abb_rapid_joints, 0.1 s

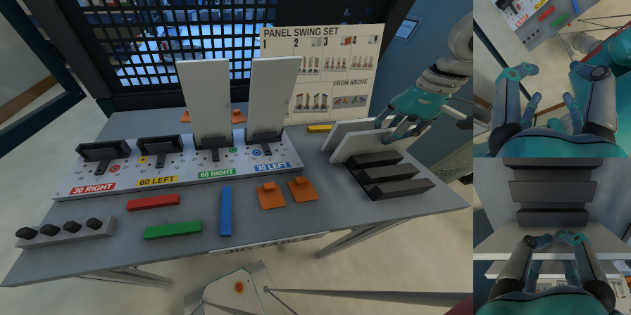R joints 65 92 -111 111 81 -40 2, 297 -497 90, 0 0 -100, 84 54 0, 8, tips 0 -8 124, 14 0 123, 0 13 124, -14 0 123. L joints 100 55 -38 124 -47 112 14, 247 170 536, 0 1 -100, 0 -100 -1, 65, tips 0 43 123, 35 0 123, 0 -35 123, -35 0 123. Torso joints 569. Base. Head -21 49. Camera 149 -28 357, 62 -24 -75, -36 -93 0
T_ROB_R: MoveAbsJ [64.8,92.2,-111.4,111.2,80.9,-39.7,1.5], vmax, fine, tool0;
T_ROB_R: g_MoveTo 8.0;
T_ROB_R: Set_thumb [0.0,-8.3,123.9];
T_ROB_R: Set_index [13.8,0.0,123.5];
T_ROB_R: Set_middle [0.0,13.1,123.7];
T_ROB_R: Set_ring [-13.8,0.0,123.4];
T_ROB_L: MoveAbsJ [100.4,55.3,-38.4,123.5,-47.4,112.4,14.3], vmax, fine, tool0;
T_ROB_L: g_MoveTo 65.0;
T_ROB_L: Set_thumb [0.0,43.1,123.3];
T_ROB_L: Set_index [35.3,0.0,123.4];
T_ROB_L: Set_middle [0.0,-35.3,123.4];
T_ROB_L: Set_ring [-35.3,0.0,123.4];
Set_torso [569.5];
Set_base [0.0,0.0,0.0];
Set_head [-21.0,48.5];

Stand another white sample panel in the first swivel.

T_ROB_R: g_MoveTo 0.3;
T_ROB_R: Set_thumb [0.0,-4.9,123.4];
T_ROB_R: Set_index [7.7,0.0,123.5];
T_ROB_R: Set_middle [0.0,9.7,123.3];
T_ROB_R: Set_ring [-7.8,0.0,123.4];
T_ROB_L: g_MoveTo 51.9;
T_ROB_L: Set_thumb [0.0,35.1,123.3];
T_ROB_L: Set_index [29.8,0.0,122.9];
T_ROB_L: Set_middle [0.0,-29.8,122.9];
T_ROB_L: Set_ring [-29.8,0.0,122.9];
Set_base [0.0,-0.1,0.0];
